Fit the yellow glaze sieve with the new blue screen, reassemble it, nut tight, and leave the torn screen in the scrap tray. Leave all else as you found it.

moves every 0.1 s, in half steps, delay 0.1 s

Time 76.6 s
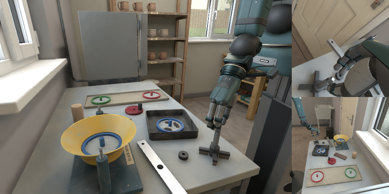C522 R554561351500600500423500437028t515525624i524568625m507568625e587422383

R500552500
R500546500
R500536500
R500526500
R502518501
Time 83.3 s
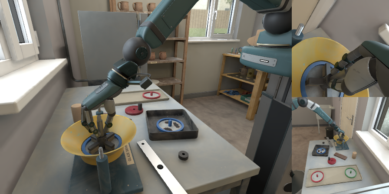C522 R469561346497600499408497461010t515532625i525556626m507558626e559454388

R500478502t500483500i499521499m500518499
R502464501t500489500i499515499m500514499
R502448500t500495500m500507500
R508436498m500501500
R518432496
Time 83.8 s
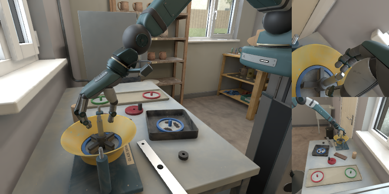C522 R470552346497600499408497461043t515518624i524576625m507576625e561449389

R534442494500498498500
R547456491
R561478487497500497500
R572498485495500497500
R582520480497498495500
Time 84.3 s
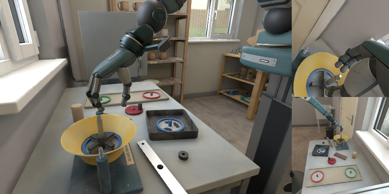C522 R482541343499600497408497460043t515518624i524576625m507575625e569435390

R586538481497498495500
R584554482497498495500
R578566483497496497500
R568574484497496497500
R554576487497498497500
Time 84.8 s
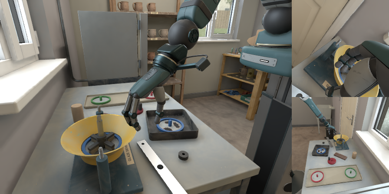C522 R504554339502600494410499457043t515518624i524576625m507575625e574432386

R536568489
R523558494
R512544497
R506532499500500500500
R502516500
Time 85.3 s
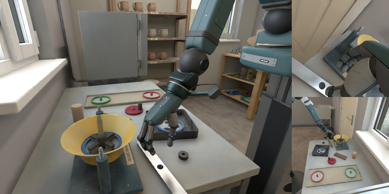C522 R511569337504600492410500457043t515518624i524576625m507575625e570440381

hold
hold
R500510500
R498524499
R498540499
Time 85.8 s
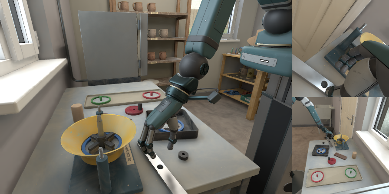C522 R511572337504600492410500457043t515518624i524576625m507575625e569442380

R500548498
R500548500
R500542500500500500500
R500534500
R500522500
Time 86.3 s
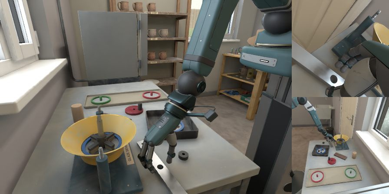C522 R511584337504600493410500456043t515518624i524576625m507575625e565451377

R500512502
hold
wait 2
Rt500505500i500496500m500495500
hold
Rt500505500i500496500
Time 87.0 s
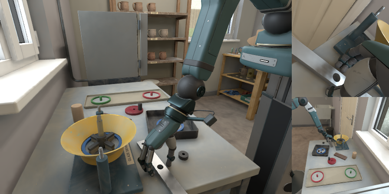C522 R511586337504600492410500456041t515519624i524575625m507574625e564454377

Rt500504500i500496500m500496500
Rt500504500i500496500m500496500
Rt500504500i500496500m500496500
Rt500499500i500496500m500501500
Rt500501500i500501500m499500500
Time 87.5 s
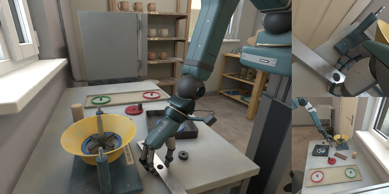C522 R511586337504600492410500456028t515525625i524568625m507568625e564454377

Rt501513497i499496499m499495499
Rt502526492i498490497m499489496
R500500500t503532488i498485495m499485494
R500492500t503529488
R500480500t503529488i498484495m500484494
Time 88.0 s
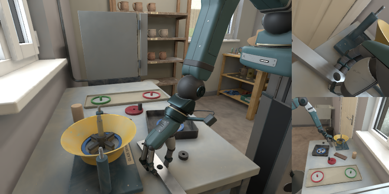C522 R511586337504600493410500456025t515528624i524568625m506568624e564454377

R500464498t503529489
R500452498
R500438500
R500424500
R496408501
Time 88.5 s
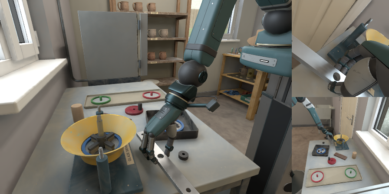C522 R511574337504600492410500457024t515528624i523567625m507567625e568446379

R490400502500502500500
R475404506500504500500
R457410508500506500500
R437424513500508500500
R422436519502510500500
